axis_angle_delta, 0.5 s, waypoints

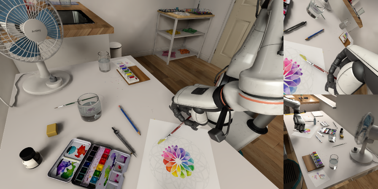R 361 42 43, -23 -5 -97, 19 -98 0, 0, tips 24 56 155, 27 77 156, 9 64 89, -15 61 80, -31 58 73. Base. Camera 686 247 436, -41 -66 -63, -87 48 7

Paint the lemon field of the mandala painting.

position: -1.8 -0.1 0.4; rotation: -0.20 0.94 -0.27 0.2; thumb: 0.1 0.5 -0.3; index: 0.1 -0.5 -0.3; middle: 0.0 0.0 0.0; ring: 0.1 0.0 0.0; little: 0.1 0.1 0.0
base: 0.0 0.0 0.0
